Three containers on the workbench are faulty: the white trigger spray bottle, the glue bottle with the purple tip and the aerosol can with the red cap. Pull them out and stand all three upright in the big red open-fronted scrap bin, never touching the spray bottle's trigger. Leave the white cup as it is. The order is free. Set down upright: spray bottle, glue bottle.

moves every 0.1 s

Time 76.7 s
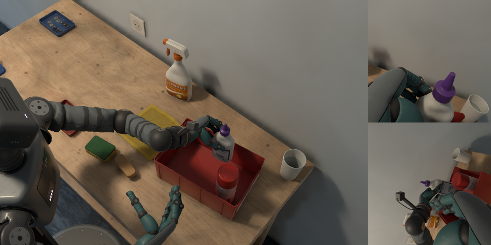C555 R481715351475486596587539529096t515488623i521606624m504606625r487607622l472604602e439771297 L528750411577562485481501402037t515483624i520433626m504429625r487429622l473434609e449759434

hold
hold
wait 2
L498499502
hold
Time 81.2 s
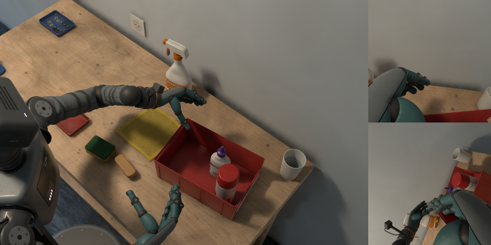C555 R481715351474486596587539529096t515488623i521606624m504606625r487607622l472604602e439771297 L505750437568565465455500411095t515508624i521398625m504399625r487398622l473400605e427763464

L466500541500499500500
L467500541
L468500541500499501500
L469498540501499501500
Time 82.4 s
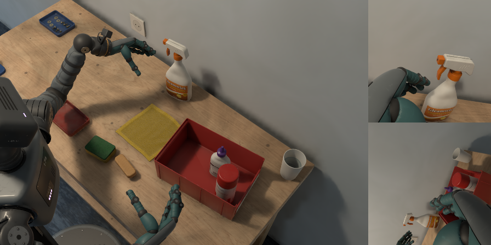C555 R481715351474486596587539529096t515488623i521606624m504606625r487607622l472604602e439771297 L464750494569566470460500408095t515508624i521398625m504399625r487398622l473400605e384773470

L489506548500498499500
L500509547
L513514532
L521519514501499499500
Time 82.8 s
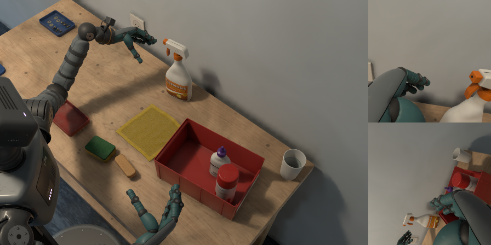C555 R481715351475486596587540529096t515488623i521606624m504606625r487607622l472604602e439771297 L466756511570565470461499408095t515508624i521398625m504398625r487398622l473400605e385771472

L516513503
L505504499500499500500
hold
hold
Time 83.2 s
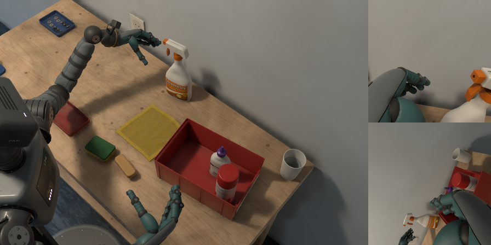C555 R481715351475486596587540529096t515488623i521606624m504606625r487607622l472604602e439771297 L469758512570565471462500408095t515508624i521398625m504398625r487398622l473400605e386772471

hold
hold
L500498498
L500498497
hold
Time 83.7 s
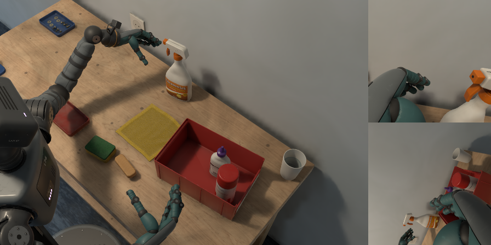C555 R481715351475486596587540529096t515488623i521606624m504606625r487607622l472604602e439771297 L469758511570565471462500408095t515508624i521398625m504398625r487398622l473400605e386772471

hold
hold
L509508495
L519517491
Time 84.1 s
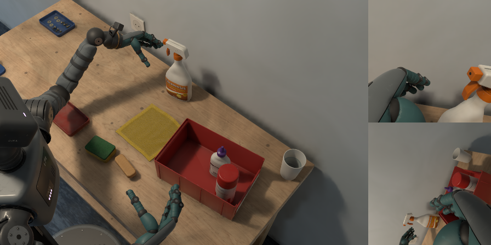C555 R481715351475486596587539529096t515488623i521606624m504606625r487607622l472604602e439771297 L472761510570565471462500408095t515508624i521398625m504398625r487398622l473400605e387772471

L525523488
L528527486
L529526486
L526524487500499499500t500496500m500503500r500502500l499503501
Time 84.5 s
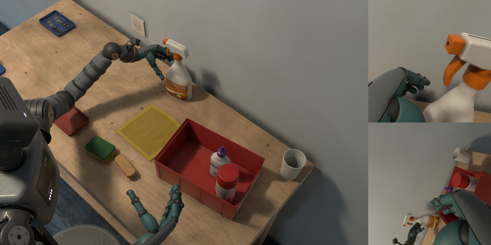C555 R481715351475486596587540529096t515488623i521606624m504606625r487607622l472604602e439771297 L485772505570565471462500408094t515508624i521398625m504399625r487398622l473400605e391776468

L522520489t500494500i500506500m500505500r500504500l500504502
L518517491t500495500i500509500m500505500r500504500l500504502
L513513493t500496500i500503499m500505500r500504500
L509509495i500502499m500504500r500504500
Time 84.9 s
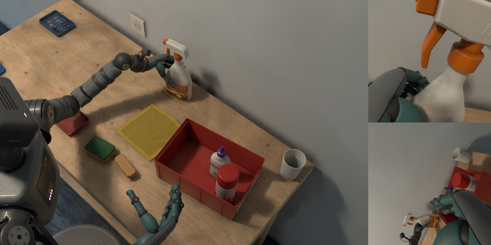C555 R481715351475486596587540529096t515488623i521606624m504606625r487607622l472604602e439771297 L493780501571565471462500407081t515501624i521405625m504405625r487403622l473405607e395779465

L504504497t500489501i500503501m500503500r500504500
Lt500499500i500502500m500501500
hold
Lt500500499i500500499m500503500r500502500l500502501
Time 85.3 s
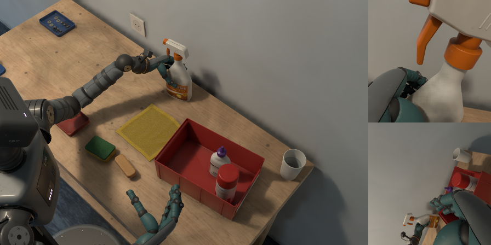C555 R481715351475486596587540529096t515488623i521606624m504606625r487607622l472604602e439771297 L494780501571564471462500407076t515498624i521408625m504407625r487406622l473406607e396779464

L499499499t500496500i500505500m500505500r500505500l500504502
Lt500495500i500506500m500505500l500504502
Lt500495500i500506500m500505500r500505500l500504501
Lt500495500i500505500m500505500r500505500l500505501
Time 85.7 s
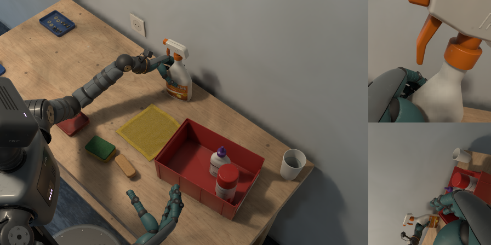C555 R481715351475486596587540529096t515488623i521606624m504606625r487607622l472604602e439771297 L494780501571565471462500407064t515493624i521414625m504413625r487412622l473413610e396779464

Lt500495500i500506500m500505500r500505500l500503500
Lt500501500i500506500m500505500r500505500l499500499
Li500505500m500505500r500505500l499497498
Li500505500m500505500r500505500
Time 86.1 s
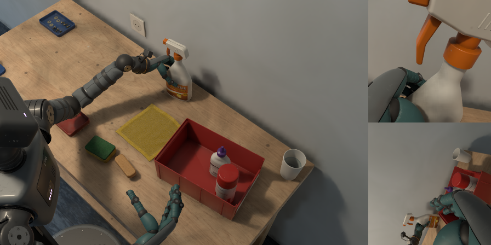C555 R481715351475486596587540529096t515488623i521606624m504606625r487607622l472604602e439771297 L494780501571565471462500407057t515493624i521421625m504420625r487419622l474418611e396779464

Li500505500m500505500r500505500l499496498
Li500505500m500505500r500505500l499495498
Lt500499500i501500500m499500500r500501500l499492498
Lt501483499i500506499m500503499r500502500l499493498
Lt502468495i500513497m500506498r500504499l499496499
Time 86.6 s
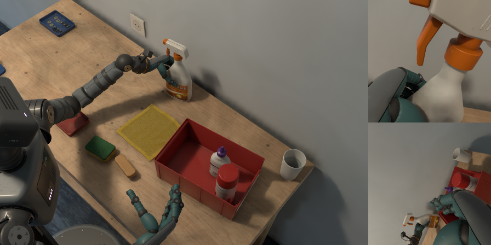C555 R481715351474486596587540529096t515488623i521606624m504606625r487607622l472604602e439771297 L494780501571565471462500407053t515492624i521425625m504423625r487422622l473412609e396779464

Lt503458490i499520495m500511497r501506499
Lt503460491l500502500
Lt503459490i499523495m501514497r501506499l500501500
Ll500501500
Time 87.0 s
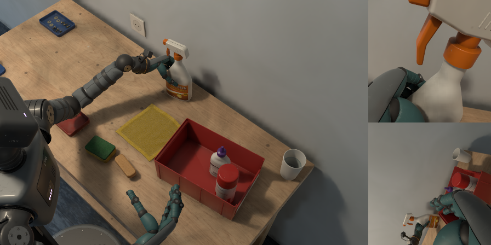C555 R481715351475486596587540529096t515488623i521606624m504606625r487607622l472604602e439771297 L494780501571565471462500407050t516490624i521426625m504424625r487423622l473413609e396779464

Lt502459489r500506499l500502500
Lt502458489m500512497
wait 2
L498500500i500522494r501506499l500501500
hold
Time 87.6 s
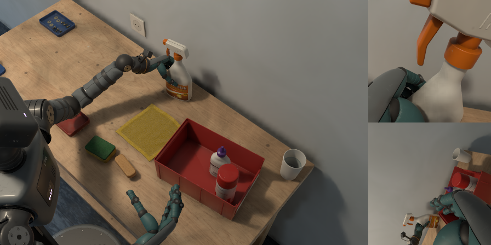C555 R481715351475486596587540529096t515488623i521606624m504606625r487607622l472604602e439771297 L494780501571564471462500407050t516490625i521426625m504424625r487423622l473416609e396779464

hold
hold
L499493500
L499485499
L500473497501501499500e504489511
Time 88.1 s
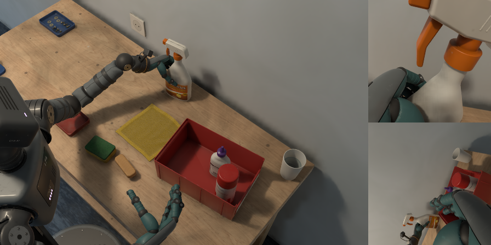C555 R481715351475486596587540529096t515488623i521606624m504606625r487607622l472604602e439771297 L494779501570565471462499407050t514490625i521426625m504424625r487423622l473416609e396779465

L500463493501503499500
L501457483500506499500
L504456473500509499500
L506459466500513500500
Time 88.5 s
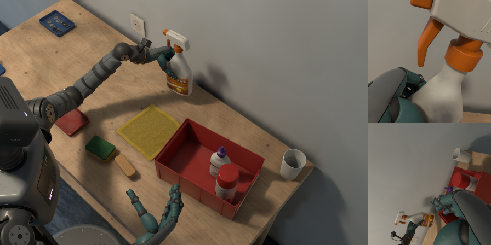C555 R481715351475486596587539529096t515488623i521606624m504606625r487607622l472604602e439771296 L495763494568565466455500411050t514490624i521426625m504424625r487423622l473416609e399772470

L507463462500515500500
L508465459500515499500
L507467457500516499500
L506471455500517500500
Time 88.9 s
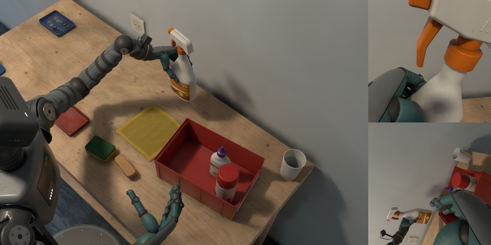C555 R481715351475486596587540529096t515488623i521606624m504606625r487607622l472604602e439771296 L499748476558565451435500424050t514490625i521426625m504424625r487423622l473416609e406764474

L506476454500517500500
L506483452500518500500
L505489451499518500500
L503494451499518499500t505458489r500506499l500501500
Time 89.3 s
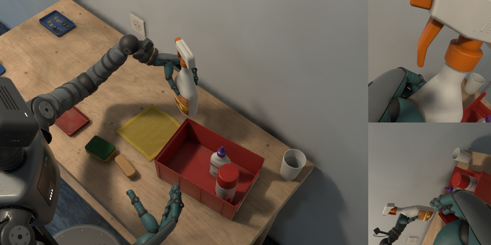C555 R481715351475486596587540529096t515488623i521606624m504606625r487607622l472604602e439771296 L501741454542565437417500444050t514490625i521426625m504424625r487423622l473416609e414760474

L502497451500519499500
L501499449500519500500
L500500448499518500500
L499500448499517500500
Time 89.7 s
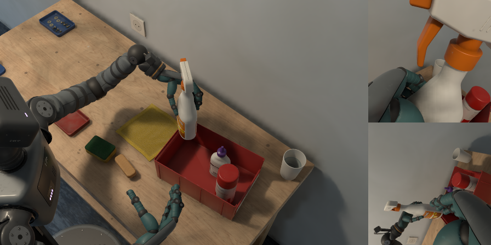C555 R481715351475486596587540529096t515488623i521606624m504606625r487607622l472604602e439771297 L502742431522565427404500470050t514490625i521426625m504424625r487423622l473417609e423761469

L499502450500516499500
L499509461500513499500
L499514475500508500500
L498509490
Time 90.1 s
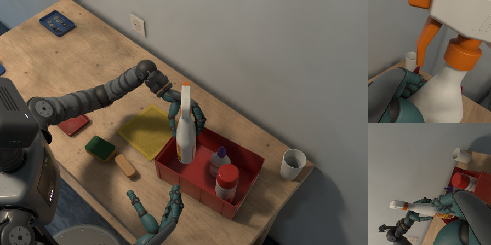C555 R481715351475486596587540529096t515488623i521606624m504606625r487607622l472604602e439771296 L501746414508565425401500490050t515490625i521426625m504424625r487423622l473417609e428764463

L498502498499501500500
hold
L499498501500500500500
L499500500
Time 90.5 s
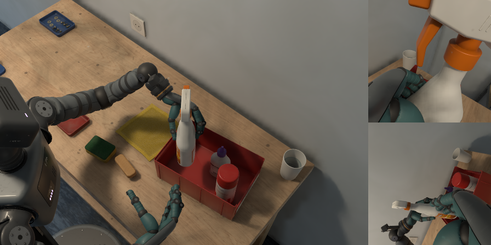C555 R481715351474486596587539529096t515488623i521606624m504606625r487607622l472604602e439771296 L501747413507565424400500490050t515490625i521426625m504424625r487423622l473417609e428764463

L499513500
L498527500
L498537501
L499540501
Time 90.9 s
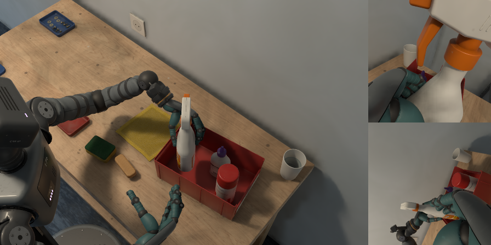C555 R481715351475486596587540529096t515488623i521606624m504606625r487607622l472604602e439771296 L501759413507565424400500490050t515490625i521426625m504424625r487423622l473417609e422770462

L499537500
L499531500
L498525500
L498519500
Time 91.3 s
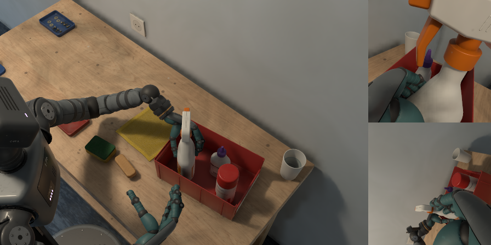C555 R481715351475486596587540529096t515488623i521606624m504606625r487607622l472604602e439771296 L501774413507565424400500490050t515490625i521426625m504424625r487423622l473417609e416776461

L499513500
L499510500t504468494i499517496m501510498r501505499l500501500
Lt501489499i500506499m500503499r500502500
Lt500501500i500499500m500499500r500499500l500499500
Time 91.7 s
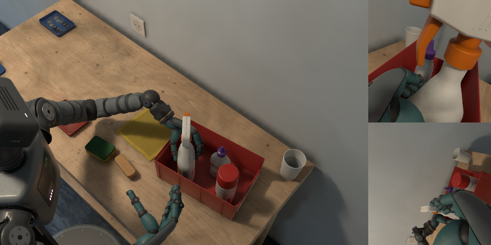C555 R481715351475486596587539529096t515488623i521606624m504606625r487607622l472604602e439771296 L502779413507565424400500490051t515491625i521426626m504424626r487423622l473418609e414778460

Lt499501500i500499500r500498500l500497500
Lt500501500i500498500m500498500r500498500
Lt500501500i500498500m500498500r500497500l500497500
L499501500t500503500i500493500m500495500r500495500l500495499
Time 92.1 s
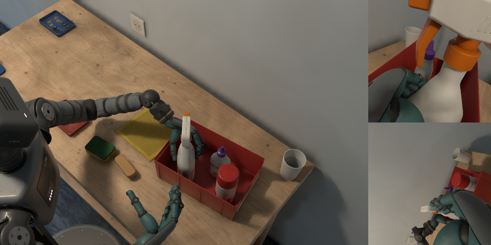C555 R481715351475486596587539529096t515488623i521606624m504606625r487607622l472604602e439771297 L501779413507565424400500490056t515493624i521423626m504421626r487420622l472414609e414778460

Lt500506500i500489500m500490500r500490500l500491498
Lt500509500i500485500m500486500r500486500l500488496
Li500488500m500488500l500490496
Lt501503500r501494500l500496498
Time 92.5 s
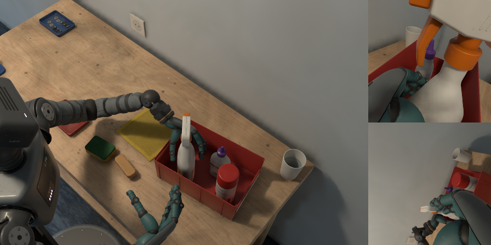C555 R481715351475486596587540529096t515488623i521606624m504606625r487607622l472604602e439771297 L502779413507565424400500490080t514502625i521407626m504407626r487406622l472402605e414778460

Ll500499500
Lt500499500l500502501
Ll500503502
hold
hold
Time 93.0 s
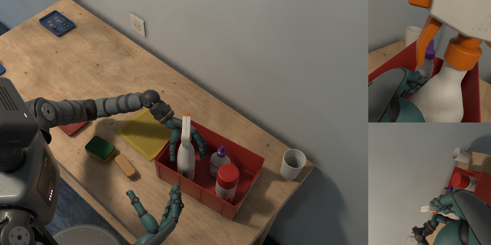C555 R481715351474486596587539529096t515488623i521606624m504606625r487607622l472604602e439771297 L502779413507565424400500490082t515502625i521405626m504405626r488404622l472404606e414778460

L498492506
L497484514
L497475522
L497469526
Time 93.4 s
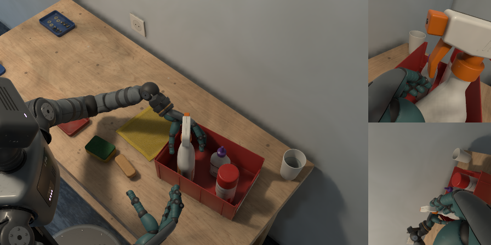C555 R481715351474486596587539529096t515488623i521606624m504606625r487607622l472604602e439771297 L501773419507565424400500490082t515502625i521405626m504405626r488404622l472404606e415775463

L498462525500501500500
L500457522
L502455519500501500500
L503454517500502500500
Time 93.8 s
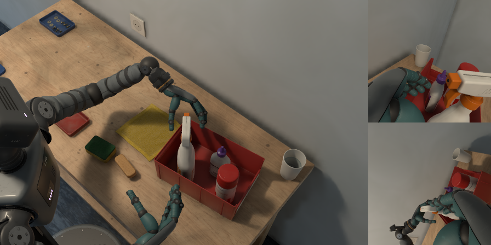C555 R481715351475486596587540529096t515488623i521606624m504606625r487607622l472604602e439771297 L501755429506565424400500492082t515502625i521405626m504405626r488404622l472404606e420764468

L503454515
L503454515500502499500
L503453515500502499500
L501457517500502500500
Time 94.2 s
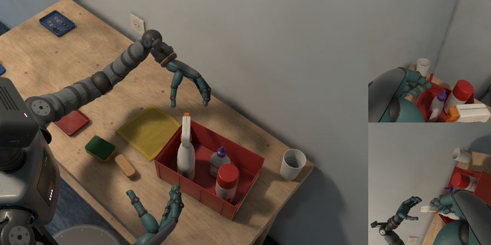C555 R481715351475486596587540529096t515488623i521606624m504606625r487607622l472604602e439771297 L503734437504565424400500495082t515502625i521405626m504405626r488404622l472404606e430751470

L496478521
L490502524
L488524523500498500500
L489537517500497499500
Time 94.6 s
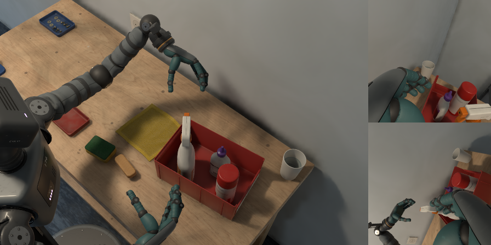C555 R481715351474486596587540529096t515488623i521606624m504606625r487607622l472604602e439771297 L500733447504565424400500495082t515502625i521405626m504405626r488404622l472404606e427748472

L491539511501496500500
L492532507501497500500
L495517502
L498505499
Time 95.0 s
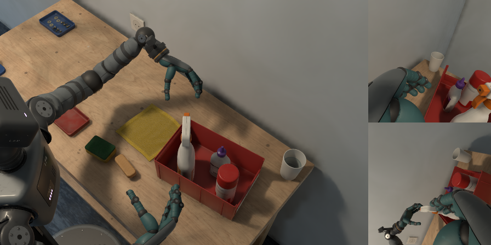C555 R481715351474486596587540529096t515488623i521606624m504606625r487607622l472604602e439771297 L498747451507565424400500491082t515502625i521405626m504405626r488404622l472404606e418757474

L499500499500500500500
L499499499
hold
hold
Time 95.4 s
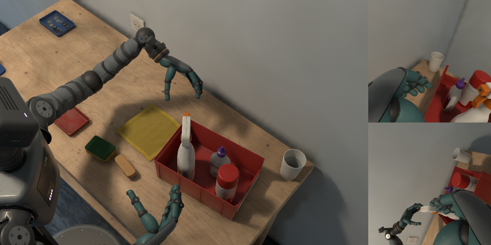C555 R481715351475486596587540529096t515488623i521606624m504606625r487607622l472604602e439771297 L498747451507565424400500491082t515502625i521405626m504405626r488404622l472404606e418757474

hold
hold
hold
hold
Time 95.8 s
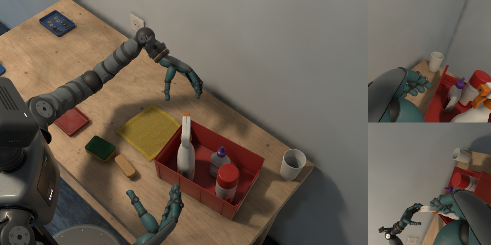C555 R481715351475486596587540529096t515488623i521606624m504606625r487607622l472604602e439771297 L498747451507565424400500491082t515502625i521405626m504405626r488404622l472404606e418757474

done
